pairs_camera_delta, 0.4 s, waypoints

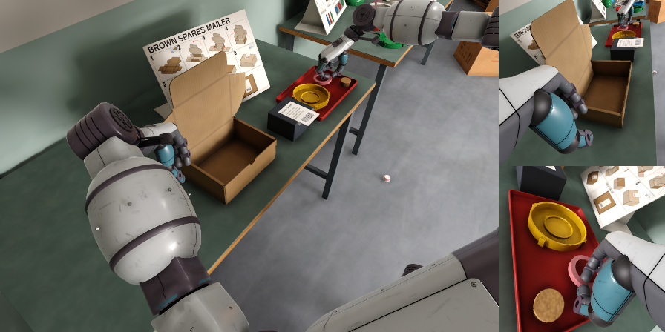R 323 -359 1338, 1 68 73, -98 16 -14, 0, tips 24 44 132, 27 70 135, 8 54 82. L -162 5 779, 27 66 70, -1 73 -68, 32, tips 21 -32 153, 30 -84 155, 6 -84 155. Base. Camera 1540, 0 -68 -74

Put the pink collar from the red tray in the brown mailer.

R: position x=-1 y=-28 z=-29 rotation rx=+0.0 ry=-0.1 rz=+0.1 thumb thumb_x=+1 thumb_y=+2 thumb_z=-1 index index_x=+1 index_y=-3 index_z=-1 middle middle_x=+0 middle_y=+1 middle_z=+1 | L: position x=+0 y=-1 z=-1 rotation rx=+0.1 ry=+0.0 rz=+0.0 grip=+1 thumb thumb_x=+0 thumb_y=+0 thumb_z=+0 index index_x=+0 index_y=+0 index_z=+0 middle middle_x=+0 middle_y=+0 middle_z=+0 | base forward=+0 left=+0 turn_left=+0.0
